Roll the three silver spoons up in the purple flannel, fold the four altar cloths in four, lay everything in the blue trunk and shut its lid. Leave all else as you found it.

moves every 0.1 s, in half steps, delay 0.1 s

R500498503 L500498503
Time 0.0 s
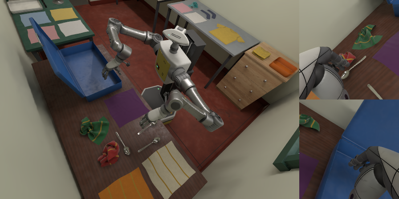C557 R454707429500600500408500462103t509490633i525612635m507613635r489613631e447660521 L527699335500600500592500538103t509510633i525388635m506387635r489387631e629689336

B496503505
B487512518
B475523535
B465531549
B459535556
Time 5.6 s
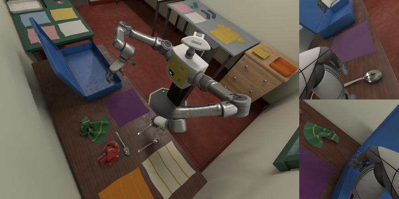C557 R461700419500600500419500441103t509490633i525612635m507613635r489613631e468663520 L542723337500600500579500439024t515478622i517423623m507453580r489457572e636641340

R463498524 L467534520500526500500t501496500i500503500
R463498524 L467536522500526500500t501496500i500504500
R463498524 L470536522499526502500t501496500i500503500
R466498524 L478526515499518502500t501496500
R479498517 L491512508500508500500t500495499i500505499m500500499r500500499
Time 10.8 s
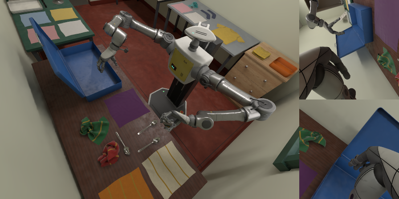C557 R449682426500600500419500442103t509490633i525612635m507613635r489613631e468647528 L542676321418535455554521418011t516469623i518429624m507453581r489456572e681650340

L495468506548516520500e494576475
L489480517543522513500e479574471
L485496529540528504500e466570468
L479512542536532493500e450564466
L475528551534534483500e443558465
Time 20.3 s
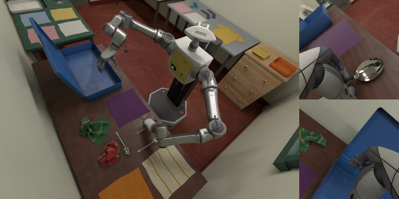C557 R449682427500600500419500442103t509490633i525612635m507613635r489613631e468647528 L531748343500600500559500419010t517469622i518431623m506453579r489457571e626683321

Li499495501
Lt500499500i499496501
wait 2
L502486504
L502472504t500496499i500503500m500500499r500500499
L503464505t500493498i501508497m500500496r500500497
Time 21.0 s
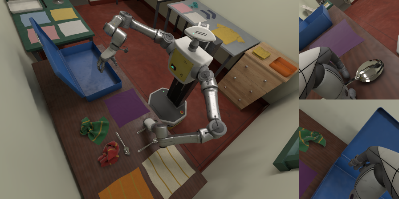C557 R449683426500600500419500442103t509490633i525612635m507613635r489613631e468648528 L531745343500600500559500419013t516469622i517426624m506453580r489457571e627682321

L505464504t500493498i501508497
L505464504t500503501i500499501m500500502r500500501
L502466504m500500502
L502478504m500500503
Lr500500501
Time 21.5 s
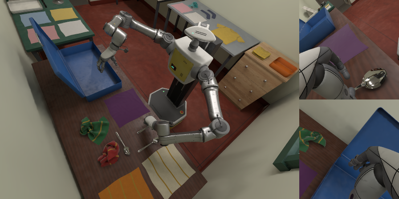C557 R449682427500600500419500442103t509490633i525612635m507613635r489613631e468647528 L531737344500600500559500419011t517469622i518429624m507453579r489457571e628678321

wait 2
Lt500501501i500499502m500499501
Lt498507507i499490508m500500511
Lt495521512i502475512m498485536
Lt494534509i506466508m499455550
Lt495531503i505471501m500440540
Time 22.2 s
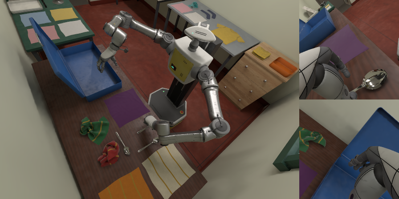C557 R449683427500600500419500442103t509490633i525612635m507613635r489613631e468647528 L531737344500600500559500419038t513483633i518409635m505448607r489457571e628678321

Lt497519499i506486499m502450517
Lm502477503
Li502499500m501491500
Lt500502500
Lt501495500i500504500m500504499
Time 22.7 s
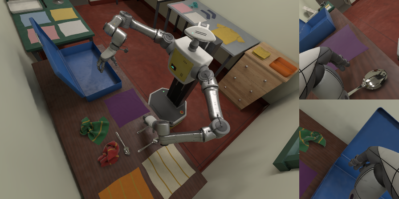C557 R449683427500600500419500442103t509490633i525612635m507613635r489613631e468647528 L531737344500600500559500419103t509509633i525388635m507388636r489457571e628678321

Lt501491501i500508501m500509500
Lt502489500i500510500m500511500
Lt502490500i500510500m500511500
Lt502490500i500510500m500511500
Lt502490500i500510500m500511500
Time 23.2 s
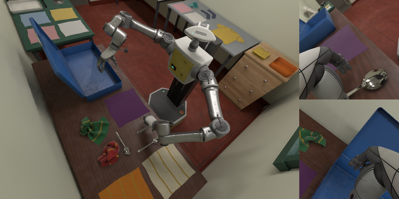C557 R449683427500600500419500442103t509490633i525612635m507613635r489613631e468647528 L531737344500600500559500419074t511494634i525403636m507404635r489457571e628678321

Lt502489500i500511500m500511500
Lt502489500i500511500m500511500
Lt502490500i500511500m500511500
Lt501491500i500511500m500511500
Lt501492500i500505500m500505500
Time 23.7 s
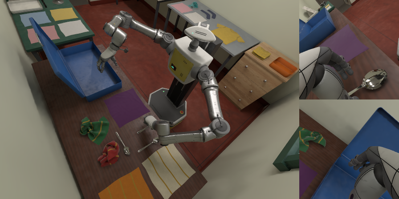C557 R449683427500600500419500442103t509490633i525612635m507613635r489613631e468647528 L531737344500600500559500419041t514478634i525420636m507422636r489457571e628678321

Lt500498500i500505500m500505500
Lt500498500i500504500
Li500502500m500501500
Lt500494499i500503499m500503499r500500498
Lt500499500i500501500m500500499r499500500
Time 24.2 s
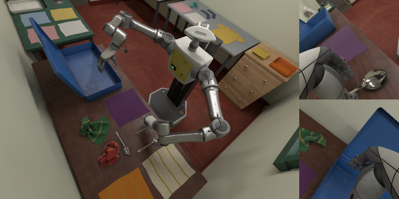C557 R449683427500600500419500442103t509490633i525612635m507613635r489613631e468647528 L531737344500600500559500419030t515473634i525426635m507426635r489457571e628678321

Lt500499500i500502500m500501500r500500501
Li500499501m500499501r500500501
Li500499500
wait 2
L500506500i500501500m500501499
L500514500500502500500t500495499i500503499m500503498r500500499
L500518500500504500500t500500501i500501500m500502500r501500500
L500518500498506499500t500497500i500503500m500503500r500500501
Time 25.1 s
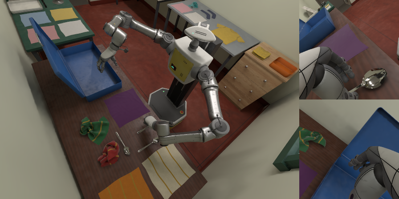C557 R449683427500600500419500442103t509490633i525612635m507613635r489613631e468647528 L531739344500600500558500419025t515470634i525428635m507428634r489457571e627679321

L499518502498506499500i500501500m500500501r500499500
L497516500500504500500t500499500m500501500r499500500
Lt500499500
L502502501499502502500t500495499i500502500m500502499r500500499
Lt500499500i500501500m500501500r501500500
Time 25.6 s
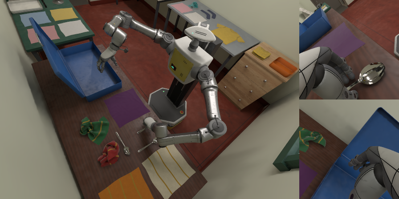C557 R449683427500600500419500442103t509490633i525612635m507613635r489613631e468647528 L531743343500600500555500417023t515469634i525429635m507430635r489457571e626681321

Lt500497500m500501500
Lt500501501r500500501
Lt500497500i500503500m500504500
Lt501496500
Li500503500m500504500
Lt501496500i500504500m500504500
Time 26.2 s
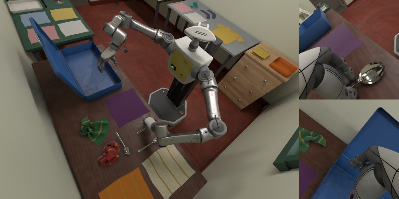C557 R449683427500600500419500442103t509490633i525612635m507613635r489613631e468647528 L531743344500600500555500416014t516464634i525433635m507434635r489456572e626681321

Lm500504500
Lt500497500i500504500m500504500
Lt500497500i500504500m500504500
Lt501497500i500504500m500504500
Lt500501500i500504500m500499500
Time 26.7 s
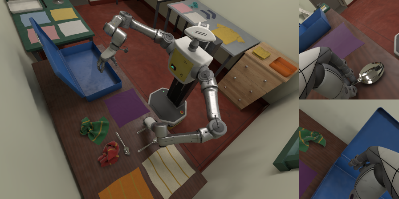C557 R449683427500600500419500442103t509490633i525612635m507613635r489613631e468647528 L531743344500600500555500416005t517460634i525439635m507439635r489456572e626681321

Li500504500m500499500
hold
Lt501494498i500500499m500503499r500500499
Lt501489497i499501499m500506498r500500497
Lt501488497i499502499
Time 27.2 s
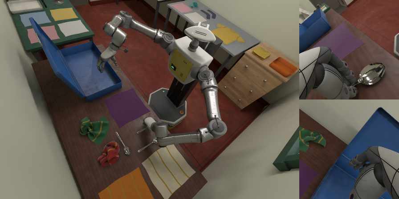C557 R449683427500600500419500442103t509490633i525612635m507613635r489613631e468647528 L531743344500600500555500416003t517460634i526441635m507440635r489456571e626681321

Lt501490497i499505498r500500497
Lt500492498r500500497
Lt500492498r500500497
Lt500492497r500500497
hold
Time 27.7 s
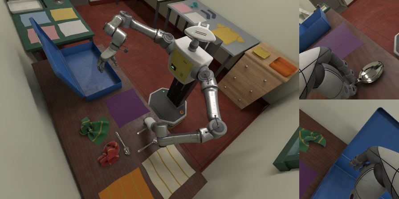C557 R449683427500600500419500442103t509490633i525612635m507613635r489613631e468647528 L531743344500600500555500416002t517459634i525441635m507440635r489456566e626681321

Lt501491497r500499497
L502496501
L502490501
L502482501t500491498r500499498
L502478501t500492498r500499498
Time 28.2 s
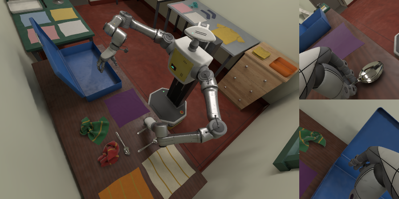C557 R449683427500600500419500442103t509490633i525612635m507613635r489613631e468647528 L531742344500600499555500416002t517459634i525441635m507440635r489455563e626680321

L502478501t500491497m499505497
L500478503
L500478503
L502478501
L502478501
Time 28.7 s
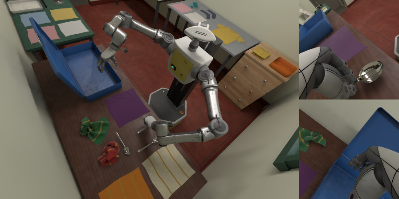C557 R449683427500600500419500442103t509490633i525612635m507613635r489613631e468647528 L531737344500600499555500416002t517459634i525441635m507441635r489454561e626678321

Lt500491497m500504498r500499499
Lt500491497
L502498501t500491497
Lt500491497
Lt500492497
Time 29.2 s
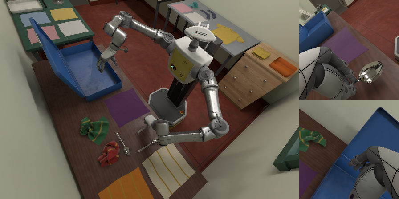C557 R449683427500600500419500442103t509490633i525612635m507613635r489613631e468647528 L531735343500600499555500416002t517459634i525441635m507440635r489453560e626677321

Re498504496 L500498503t500492497e490476500
Lt500491497e490450500
L500496503500500500500t500491498i499504499e486440502
Lt500491498e485442503
Lt500491497e483446505
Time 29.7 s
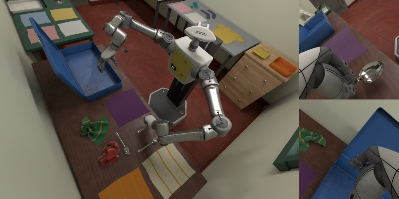C557 R449683427500600500419500442103t509490633i525612635m507613635r489613631e468648528 L531735344500600500555500416002t517459634i525440635m507440635r489453560e624666321

Lt500492497i499505498e479446507
Lt500492497e478448508
Lt500492497e477450510
Lt500491497e473450512
Lt500491497e472450513
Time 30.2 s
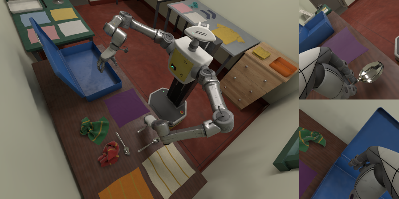C557 R449683427500600500419500442103t509490633i525612635m507613635r489613631e468648528 L531735344500600500555500416002t517459634i525441635m507440635r489453560e620651323

Lt500492497e470452515
Lt500492497e471450518
Lt500492498e467452520
Lt500491498e464456520
Lt500491498e463458522
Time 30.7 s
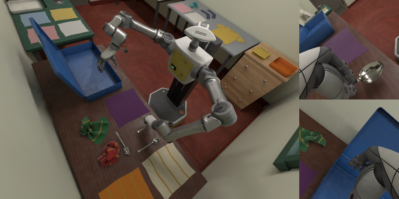C557 R449683427500600500419500442103t509490633i525612635m507613635r489613631e468648528 L531735344500600500555500416002t517459634i525441635m507441635r489453560e614638328

L494494508500492500500t500491497e468462521
L482490516500480500500t500491497
L473486522500474500500t500491497
L471486523500472500500t500492497
L470486525500472500500t499492497
